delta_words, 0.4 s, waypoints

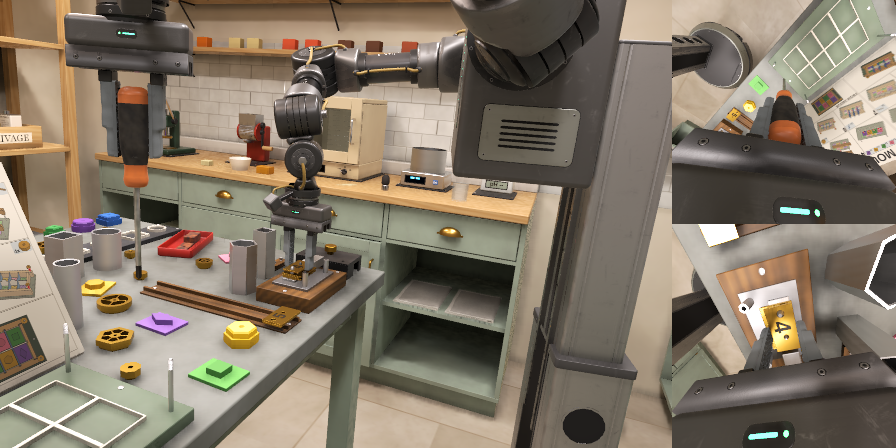R -52 322 962, 0 100 0, -91 0 40, 34. L -204 61 524, 0 100 0, -99 0 -16, 29. Base. Camera 388, 2 24 97, 100 -7 0

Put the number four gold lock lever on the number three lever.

R down 5 tipaway 0 close 34 L left 1 up 1 tipaway 0 close 29 B500500500
